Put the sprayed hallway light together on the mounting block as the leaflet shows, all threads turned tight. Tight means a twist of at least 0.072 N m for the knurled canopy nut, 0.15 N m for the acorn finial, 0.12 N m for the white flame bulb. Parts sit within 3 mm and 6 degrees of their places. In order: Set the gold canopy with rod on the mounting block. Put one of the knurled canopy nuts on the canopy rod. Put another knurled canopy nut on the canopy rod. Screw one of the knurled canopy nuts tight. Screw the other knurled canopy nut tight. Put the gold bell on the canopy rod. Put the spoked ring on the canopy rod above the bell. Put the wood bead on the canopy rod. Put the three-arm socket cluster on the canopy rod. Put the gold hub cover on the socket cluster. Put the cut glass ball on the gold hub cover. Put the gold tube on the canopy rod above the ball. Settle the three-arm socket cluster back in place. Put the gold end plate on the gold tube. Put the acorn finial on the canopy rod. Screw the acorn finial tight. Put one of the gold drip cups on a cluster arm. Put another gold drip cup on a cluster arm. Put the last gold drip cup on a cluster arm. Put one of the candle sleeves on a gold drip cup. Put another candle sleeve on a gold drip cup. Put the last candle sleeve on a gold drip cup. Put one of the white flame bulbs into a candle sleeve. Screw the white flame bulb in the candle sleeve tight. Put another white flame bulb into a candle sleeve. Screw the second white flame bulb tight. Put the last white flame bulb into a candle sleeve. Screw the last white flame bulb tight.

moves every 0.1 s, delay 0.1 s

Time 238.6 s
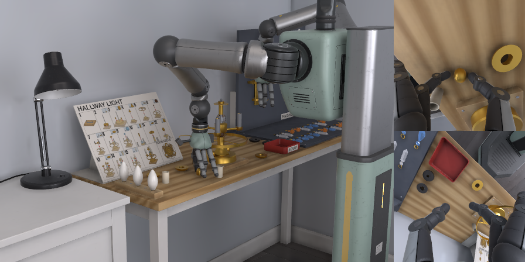C513 R570599831500600499502499400037t500472645i523603629m500527646r477602629e640501833 L504648751500600500463500593034t500527645i523398630m500475647r477398630e479533696

hold
Lt500497500m500504500
L501500499t500493500m500505500
Lt500490500m500505500
Lt500495500m500505500
Lt500495500m500505500
Lt500499499m500505498
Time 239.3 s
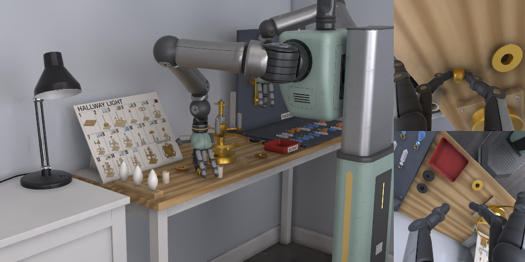C513 R570599831500600499502499400037t500472645i523603629m500527646r477602629e640501833 L504648751500600500463500593022t500520645i523398630m500480647r477398630e479533696

Lt500495498i500501501m500510496r500501501
Lt500491496i500505504m500515494r500505504
Li500508506r500508506
Lt500490497i500507505r500507505
Li500507505r500507505
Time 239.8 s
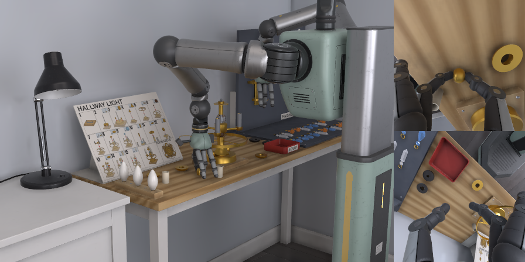C513 R570599831500600499502499400037t500472645i523603629m500527646r477602629e640501833 L504648751500600500463500593019t500519644i523406636m500482646r477406636e479533696

Li500507504r500507504
Li500507504r500507504
L500493499500499500500i500507504r500507504
L500483499500498500500i500507504r500507504
L502475499501492500500i500507504r500507504
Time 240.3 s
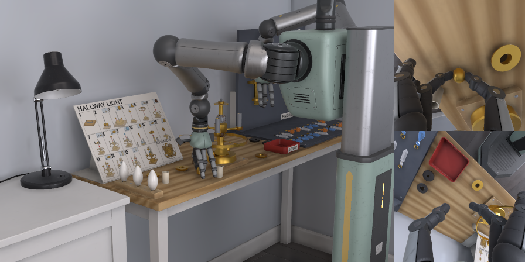C513 R570599831500600499502499400037t500472645i523603629m500527646r477602629e640501833 L504646751500600500462500593019t500519645i523415641m500482646r477415641e479533696

L505470498500483500500i500507503r500507503
L506466498500474499500
L507462499500468499500e501483493
L508459499500464499500e502480493
L509459498499463499500
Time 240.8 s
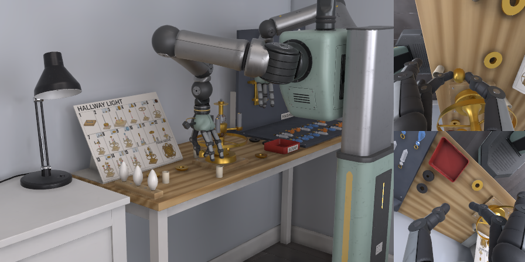C513 R570599831500600499502499400037t500472645i523603629m500527646r477602629e640501833 L507626751501600500423500563019t500519645i523423645m500482646r477423645e479523690

L509459498499463499500e504477495
L509458498500463499500e507471495
L509458498500463499500e510467495
L508459498500463499500e511469494
L508461500500463499500e513469496
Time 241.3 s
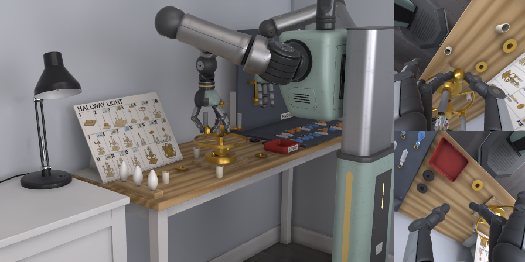C513 R570599831500600499502499400037t500472645i523603629m500527646r477602629e640501833 L511605750502600500400502500019t500519645i523423645m500482646r477423645e483507686

L509461502499462499500e513471497
L509464504499462499500e512477500
L509466507500462499500e515475501
L509469509500462499500e514478504
L509472512500462499500e512485508
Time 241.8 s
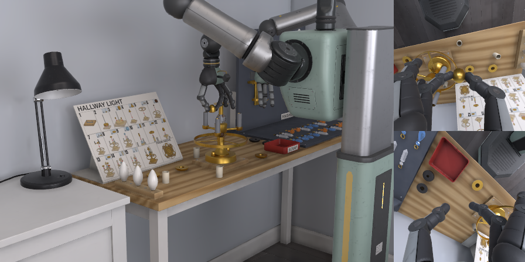C513 R570599831500600499502499400037t500472645i523603629m500527646r477602629e640501833 L516586753502600501424502435019t500519645i523423645m500482646r477423645e490493685

L508476516499462499500e515484513
L508480520499463500500e516486517
L509485525500463500500e513494523
L509490531500463499500e514495528
L508494534500463499500e518495532
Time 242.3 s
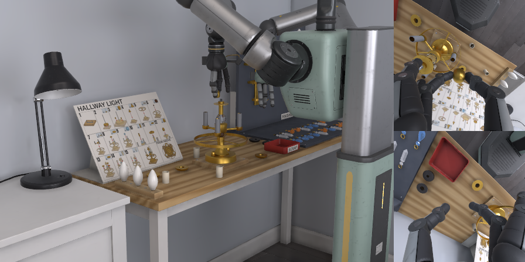C513 R570599831500600500502500400037t500472645i523603629m500527646r477602629e640501833 L520577766502600501483501402019t500519645i523423645m500482646r477423645e498487695

L508497538500463500500e518500536
L508499536500466500500e515507535
L507499532500470500500e513509531
L505501523500477500500e509509524
L503503513501485500500e505507515
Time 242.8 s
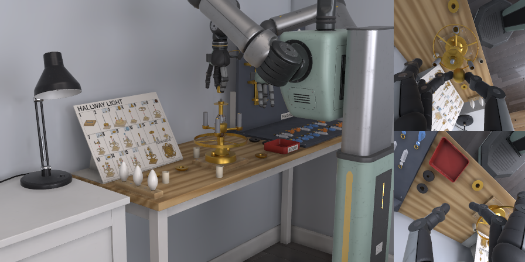C513 R570600831500600499502499400037t500472645i523603629m500527646r477602629e640501833 L523576783501600500537500407019t500519645i523423645m500482646r477423645e505488709

L501504507501491500500
L500503502501496500500
L500501501
hold
L501499499500500500500
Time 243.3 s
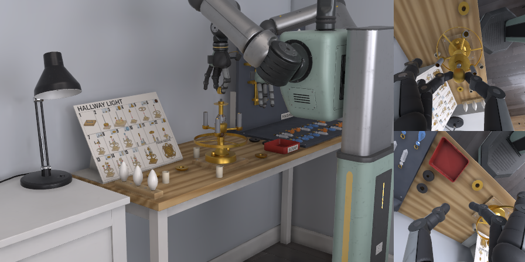C513 R570599831500600499502499400037t500472645i523603629m500527646r477602629e640501833 L524578787501600501548501412019t500519645i523423645m500482646r477423645e506491714

hold
L500499498
hold
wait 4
L501505499
L502511499
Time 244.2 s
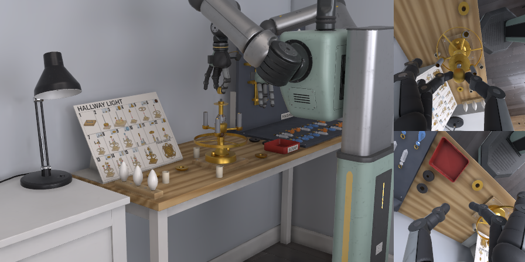C513 R570599831500600499502499400037t500472645i523603629m500527646r477602629e640501833 L524578787501600501548500412019t500519645i523423645m500482646r477423645e506491714

L502511499
L501508499
L501506499
L500505498
L500503498
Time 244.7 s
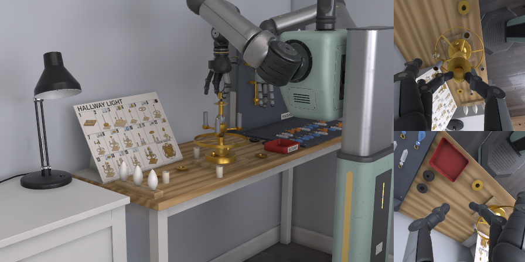C513 R570599831500600499502499400037t500472645i523603629m500527646r477602629e640501833 L525583788501600501548500412019t500519645i523423645m500482646r477423645e505494715

hold
Lt500490496m500513496
hold
hold
hold
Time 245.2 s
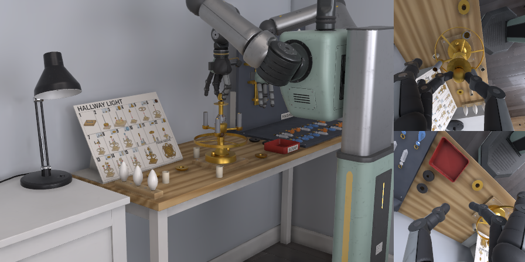C513 R570599831500600499502499400037t500472645i523603629m500527646r477602629e640501833 L525584787501600501548500412019t500518644i523423645m500482646r477423645e505494715

Lt500491497
hold
L500499498
hold
hold
L500500498500504500500
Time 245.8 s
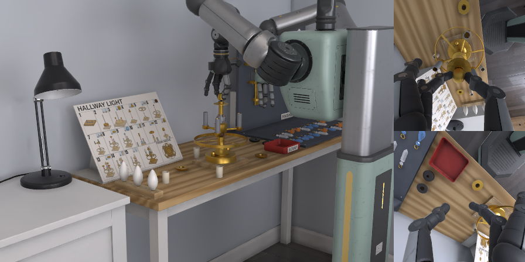C513 R570599831500600499502499400037t500472645i523603629m500527646r477602629e640501833 L525584787501600501548500412019t500518644i523423645m500481647r477423645e505494715

L500501498500511500500
L500501498500527501500
L500500498501544501500e508490500
L500500498501551501500
L500500498501553501500e510488500
